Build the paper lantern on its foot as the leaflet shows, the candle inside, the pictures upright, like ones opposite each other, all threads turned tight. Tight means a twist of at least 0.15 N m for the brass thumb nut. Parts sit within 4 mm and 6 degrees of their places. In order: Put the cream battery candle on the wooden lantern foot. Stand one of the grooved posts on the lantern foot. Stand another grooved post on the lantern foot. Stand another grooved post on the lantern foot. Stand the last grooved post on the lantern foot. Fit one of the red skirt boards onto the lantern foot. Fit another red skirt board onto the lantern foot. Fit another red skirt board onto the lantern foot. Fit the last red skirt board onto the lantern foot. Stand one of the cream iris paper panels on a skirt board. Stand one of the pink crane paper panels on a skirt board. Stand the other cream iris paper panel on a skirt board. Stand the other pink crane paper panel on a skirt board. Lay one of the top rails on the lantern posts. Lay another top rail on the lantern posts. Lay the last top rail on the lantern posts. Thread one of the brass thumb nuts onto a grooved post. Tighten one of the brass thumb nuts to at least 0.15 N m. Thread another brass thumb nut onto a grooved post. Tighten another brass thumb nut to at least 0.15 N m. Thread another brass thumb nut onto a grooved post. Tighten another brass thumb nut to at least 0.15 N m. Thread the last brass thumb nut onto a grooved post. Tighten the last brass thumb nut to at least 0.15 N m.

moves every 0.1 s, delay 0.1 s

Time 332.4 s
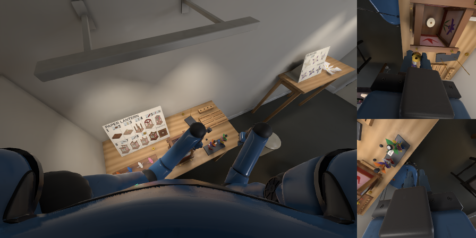C558 R598681318506599509598497478018e556654250 L523683315501600503467498594025e466650264

L499502500499500501500
L500500500
hold
hold
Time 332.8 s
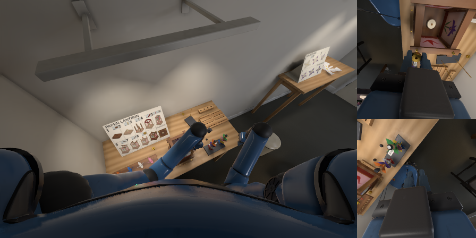C558 R598681318506599509598496478018e556654250 L524684315500600501467499594025e466650264

L501505500
L501510501499500500500
L501512501
L502510502
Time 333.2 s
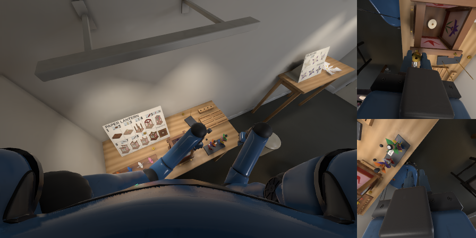C558 R598681318506599509598496478018e556654250 L524688316500600500467500594025e466650264

L501508501500500501500
L500506500
L500505500
L500504500
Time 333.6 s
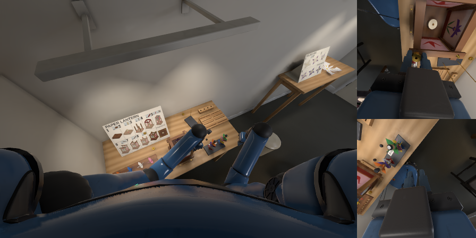C558 R598681318506599509598497478018e556654250 L524691316499600500467500594025e466650264

L500502500
hold
hold
L500501499
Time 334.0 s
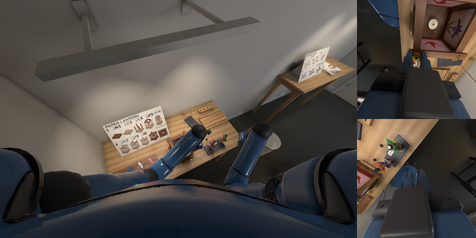C558 R598681318506599509598496478018e556654250 L524692316499600500467499594025e466650264

L500502499500504500500
L500501500500523500500
L500501500500542500500
L500501500500551500500
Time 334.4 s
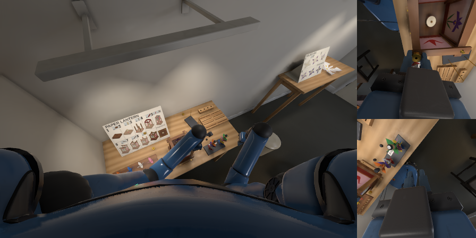C558 R598681318506599509598496478018e556654250 L524692316499600500500500600025e466650264

L500501500499553500500
L500501500499553500500
L500501500500553500500
L500501500500553500500
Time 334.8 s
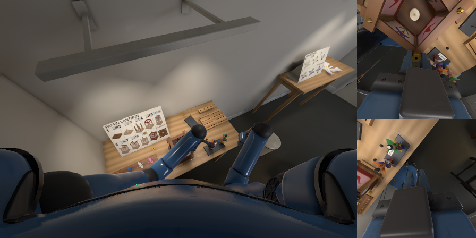C558 R598681318506599509598496478018e556654250 L524692316500600500573500569025e466650264

L500501500500553500500
L500500500500553500500
L500500500500552500500
L500500500500552500500
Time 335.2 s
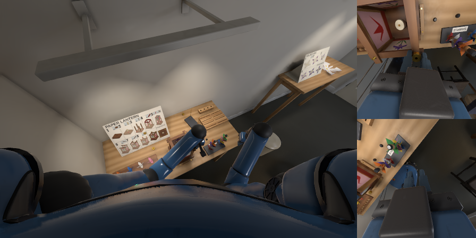C558 R598681318506599509598496478018e556654250 L524692316500600500600500495025e466650264

L500500500500553500500
L500500500500553500500
L500500500500553500500
L500500500500553500500
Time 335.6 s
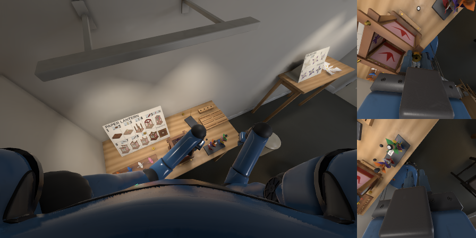C558 R598681318506599509598496478018e556654250 L524692316500600500566500425025e466650264

L500500500500553500500
L500500500500553500500
L500500500500553500500
L500500500501553500500
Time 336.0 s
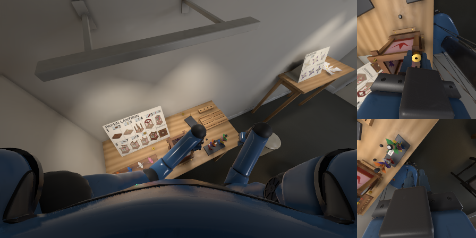C558 R598681318506599509598496478018e556654250 L524692316500600500491499400025e466650264

L500500500501553500500
L500500500500553500500
L500500500500553500500
L500500500500553500500
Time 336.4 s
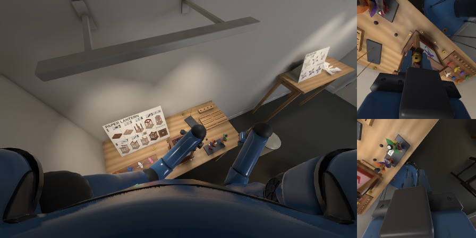C558 R598681318506599509598496478018e556654250 L524692316499600500421499438025e466650264

L500500500500553500500
L500500500500553500500
L500500500500553500500
L500500500500553500500
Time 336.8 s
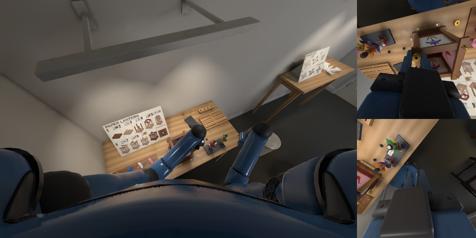C558 R598681318506599509598496478018e556654250 L524692316499600500401499514025e466650264

L500500500500550500510
L500500500500531500508
L500500500500510500500
hold
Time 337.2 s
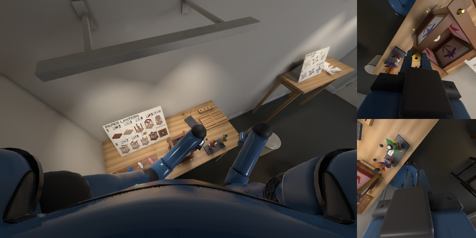C558 R598681318506599509598496478018e556654250 L524692316499600500419499558033e466650264

hold
hold
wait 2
L500500500500478500500
L500500500500456500500
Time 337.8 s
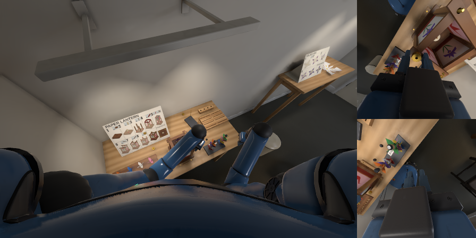C558 R598681318506599509598496478018e556654250 L524692316499600500416499554033e466650264

L500500500501448500500
L500500500501447500500
L500500499500447499500
L500499500500448499500
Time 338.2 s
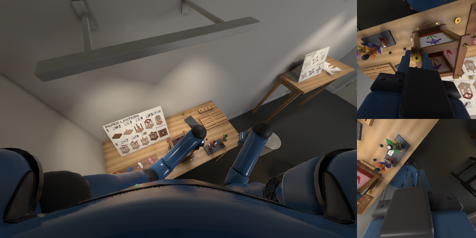C558 R598681318506599509598496478018e556654250 L524692316499600500402500479033e466650264

L500499500500448500500
L500500500500447500500
L500500500500447500500
L500500500500447500500
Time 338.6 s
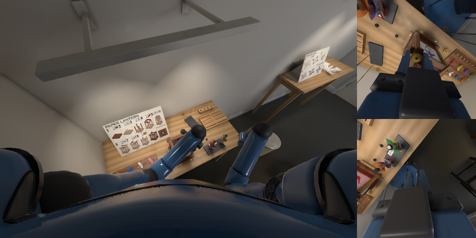C558 R598681318506599509598496478018e556654250 L524692316500600500448500415033e466650264

L500500500500447500500
L500500499500448500500
L500499499500448500500
L500499500500447500500
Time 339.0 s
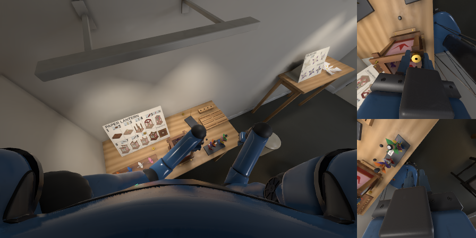C558 R598681318506599509598496478018e556654250 L524692316500600500525500403033e466650264

L500500500500447500500
L500500500500448500500
L500500500500448500500
L500500500500447500500
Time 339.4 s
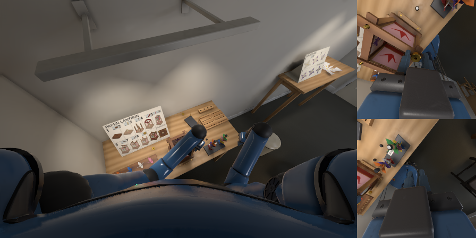C558 R598681318506599509598496478018e556654250 L524692316499600500587501451033e466650264

L499500500500447499500
L500499500501447499500
L500500500500447500500
L500500500500448500500
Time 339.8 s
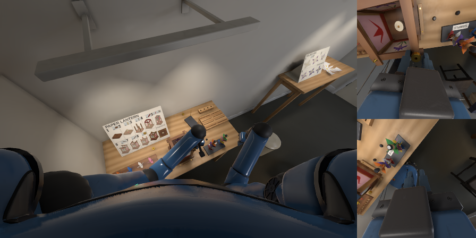C558 R598681318506599509598496478018e556654250 L524692316500600500596500529033e466650264

L500500500500448500500
L500500499500447500500
L500499500500447500500
L500499500500451500500
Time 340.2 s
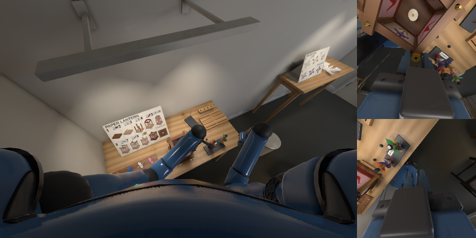C558 R598681318506599509598497478018e556654250 L524692316499600500545500589033e466650264

L500500500500470500500
L500500500500490500500
hold
L500500500500500500467
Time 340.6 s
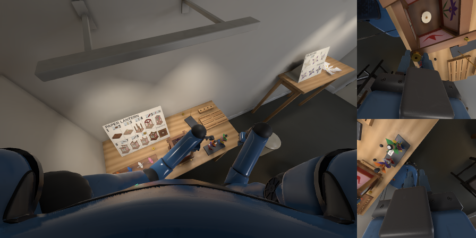C558 R598681318506599509598496478018e556654250 L524692316499600500510500600033e466650264

hold
hold
hold
hold
hold
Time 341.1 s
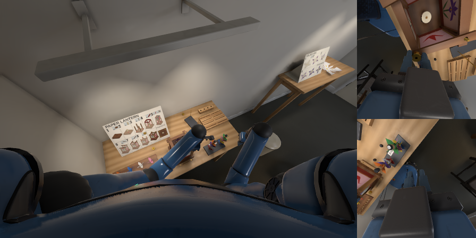C558 R598681318506599509598496478018e556654250 L524692316499600500510500600025e466650264

hold
hold
L500499499500522500500
L500499499500545500500
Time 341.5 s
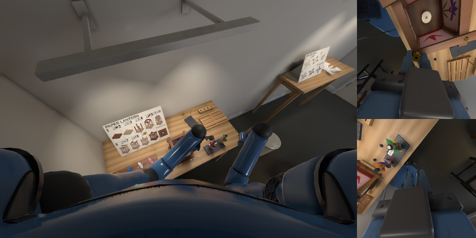C558 R598681318506599509598497478018e556654250 L524692316499600500514500599024e466650264

L500499500500552500500
L500500500500552500500
L500500500500553500500
L500500500500553500500
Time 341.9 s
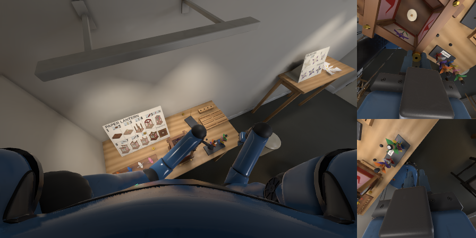C558 R598681318506599509598496478018e556654250 L524692316499600500580501559023e466650264

L500500500500552500500
L500500500500552500500
L500500500500553500500
L500500500500553500500
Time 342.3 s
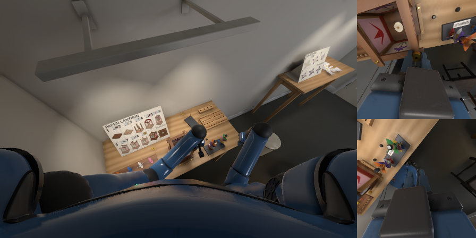C558 R598681318506599509598496478018e556654250 L524692316499600500599501484023e466650264

L500500500500553500500
L500500500500553499500
L500500500500553500500
L500500500500552500500
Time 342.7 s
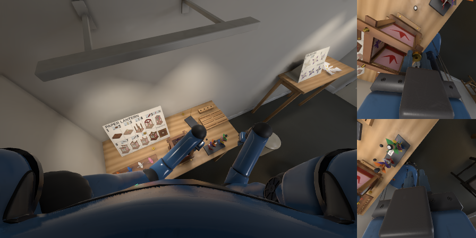C558 R598681318506599509598496478018e556654250 L524693316500600500556500417023e466650264

L500500500500553500500
L500500500500553500500
L501500500500552500500
L501500500500552500500
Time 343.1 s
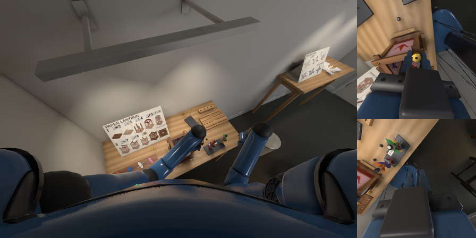C558 R598681318506599509598496478018e556654250 L524693316499600500479500402023e466650264

L500500500500553500500
L500500500500553500500
L500500500500553500500
L500500500500552500500
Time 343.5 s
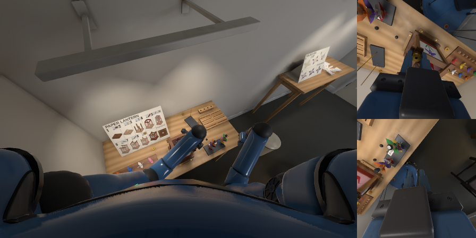C558 R598681318506599509598496478018e556654250 L524693316499600500415499447023e466650264

L500500500500552500500
L500500500500553500500
L500500500500553500500
L500500500500549500510
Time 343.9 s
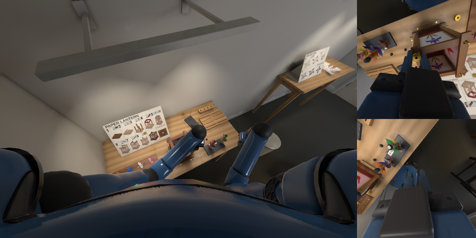C558 R598681318506599509598496478018e556654250 L524693316499600500403499525023e466650264

L500500500500530500500
L500500500500510500500
hold
hold
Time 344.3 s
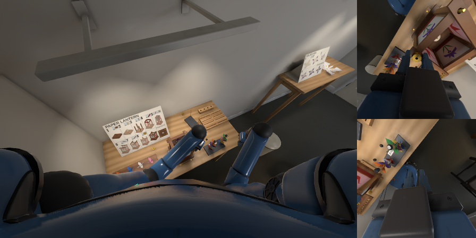C558 R598681318506599509598496478018e556654250 L524693316499600500419499558033e466650264

hold
L500499500500477499500
L500499500500455499500
L500500500500447500500
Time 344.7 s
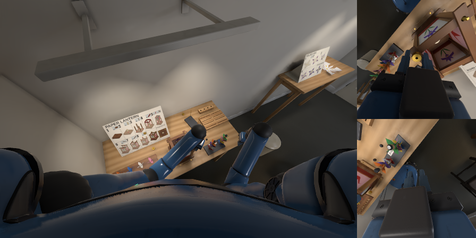C558 R598681318506599509598497478018e556654250 L524692316500600500404500528033e466650264

L500500500500446500500
L500500500500446500500
L500500499500446500500
L500500499500446500500
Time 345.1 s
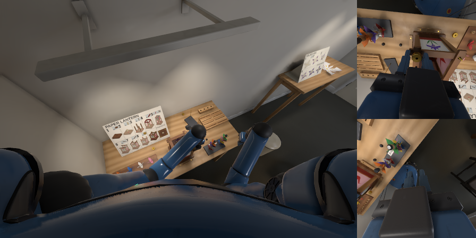C558 R598681318506599509598496478018e556654250 L524693316500600500414500448033e466650264

L500499500500446500500
L499499500500446500500
L499500500500446500500
L500500500500446500500
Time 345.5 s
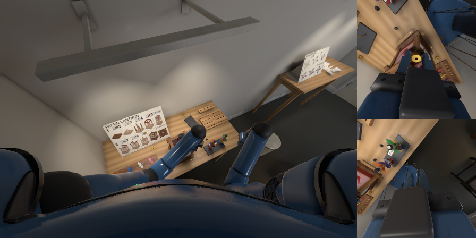C558 R598681318506599509598497478018e556654250 L524693316500600500480500402033e466650264

L500500500500446500500
L500500500500446500500
L500500500500446500500
L500499500500446500500
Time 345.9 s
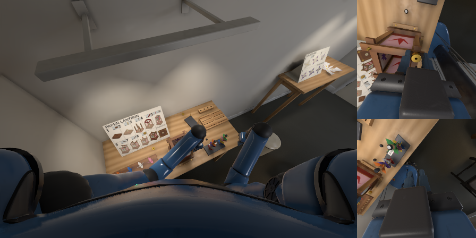C558 R598681318506599509598496478018e556654250 L524693316499600500558500419033e466650264

L500499500500446500500
L500500500500447500500
L500500499500446500500
L500500500501446500500
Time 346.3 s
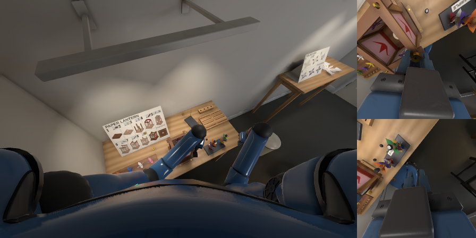C558 R598681318506599509598496478018e556654250 L524693316499600500599501488033e466650264

L500500500501446500500
L500500500500446499500
L500500500500450499500
L500500500500469500500
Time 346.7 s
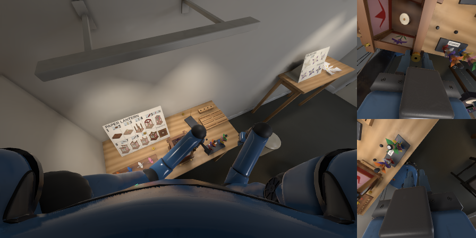C558 R598681318506599509598497478018e556654250 L524693316500600500578500563033e466650264

L500499499500489500500
hold
L500500500500501500467
hold
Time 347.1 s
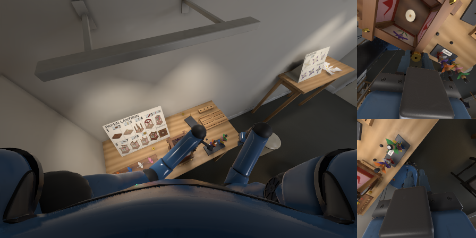C558 R598681318506599509598496478018e556654250 L524693316500600500571500570033e466650264

hold
hold
hold
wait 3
L500500500500522500500
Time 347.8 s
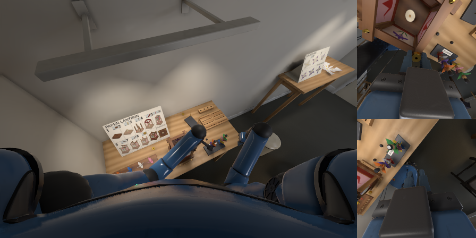C558 R598681318506599509598496478018e556654250 L524693316500600500572500570024e466650264

L500500500500545500500
L500500500500553500500
L500500500500554500500
L500500500500554500500
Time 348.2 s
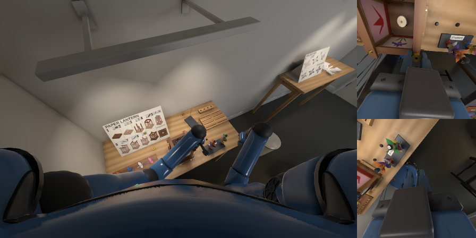C558 R598681318506599509598496478018e556654250 L524693316500600500599500513024e466650264

L500500500500554500500
L500500500500554500500
L500500500500554500500
L500500500500554500500
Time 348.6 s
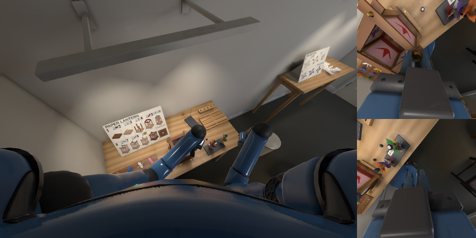C558 R598681318506599509598496478018e556654250 L524693316500600500577500436024e466650264

L500500500500554500500
L500500500501554500500
L500500500501554500500
L500500500500554500500
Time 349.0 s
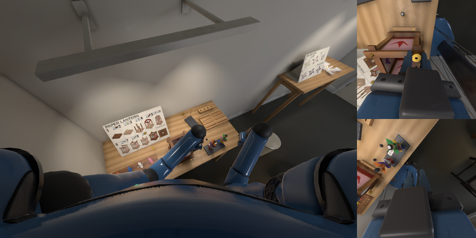C558 R598681318506599509598496478018e556654250 L524693316500600500505500400024e466650264

L500500500500554500500
L500500500500554500500
L500500500501554500500
L500500500501554500500
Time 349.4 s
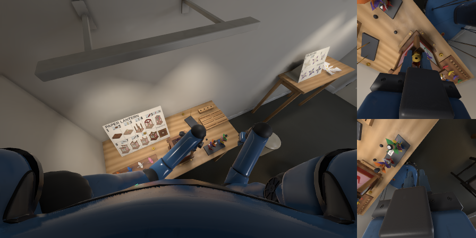C558 R598681318506599509598496478018e556654250 L524693316500600500430500429024e466650264

L500500500500554500500
L500500500500554500500
L500500500500554500500
L500500500500554500500
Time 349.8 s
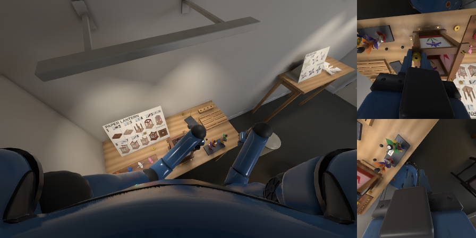C558 R598681318506599509598496478018e556654250 L524693316500600500400500503024e466650264

L500500500500550500510
L500500500500531500508
L500499500500511500500
hold
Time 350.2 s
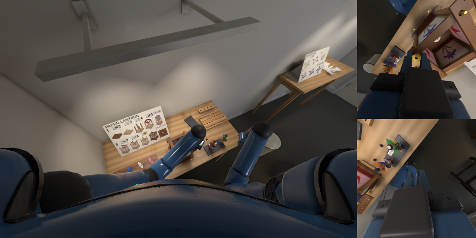C558 R598681318506599509598496478018e556654250 L524693316500600500418500558034e466650264

hold
hold
L500500499500477500500
L500500499500454500500
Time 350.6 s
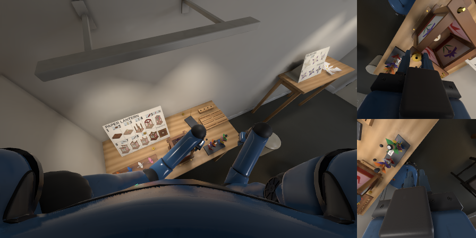C558 R598681318506599509598496478018e556654250 L524693316500600500416500554032e466650264

L500500500500446500500
L500500500500445500500
L500500500500446500500
L500500500500446500500
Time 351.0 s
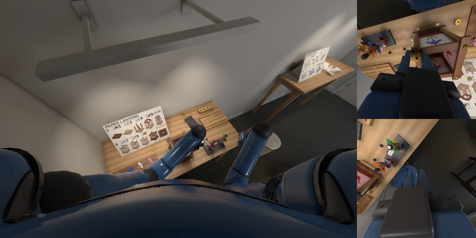C558 R598681318506599509598496478018e556654250 L524693316500600500403500476032e466650264

L500500500500446500500
L500500500500446500500
L499500500500446500500
L499499500500446500500
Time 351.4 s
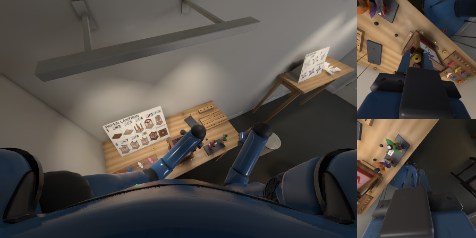C558 R598681318506599509598497478018e556654250 L524693316500600500452500412032e466650264

L500499500500446500500
L500500499500446500500
L500500499500446500500
L500500500500446500500
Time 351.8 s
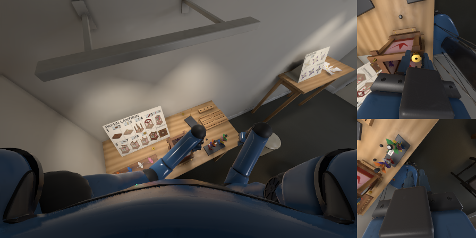C558 R598681318506599509598496478018e556654250 L524693316500600500532500405032e466650264

L500500500500446500500
L500500500500446500500
L500499500500446500500
L500499500500446500500
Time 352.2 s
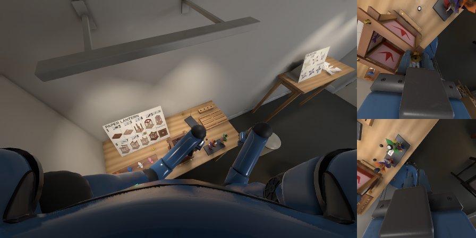C558 R598681318506599509598496478018e556654250 L524693316500600500591500459032e466650264

L500500500500445500500
L500500500500446500500
L500500500500446500500
L500500500500450500500
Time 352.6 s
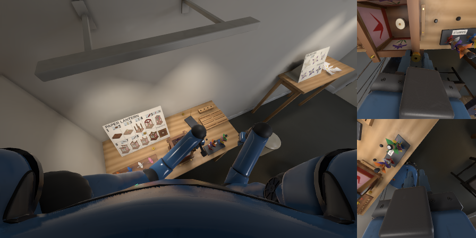C558 R598681318506599509598496478018e556654250 L524693316499600500592501540032e466650264

L500499500501469500500
L500499500501489500500
hold
L500500500500500500467
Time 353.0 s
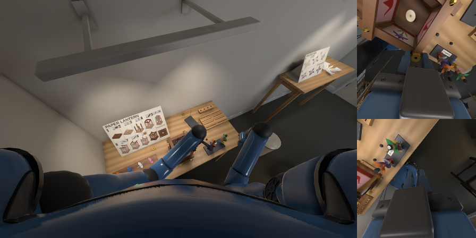C558 R598681318506599509598496478018e556654250 L524693316499600500570500572032e466650264

hold
hold
hold
hold
hold
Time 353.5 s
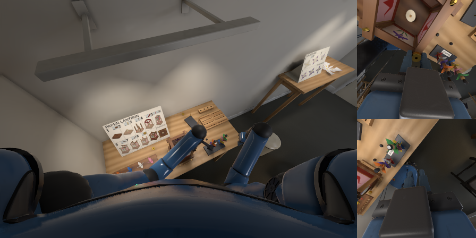C558 R598681318506599509598496478018e556654250 L524693316499600500570500572025e466650264

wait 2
L500500499500522500500
L500500499500544500500
L500500500499551500500
L500500500499551500500
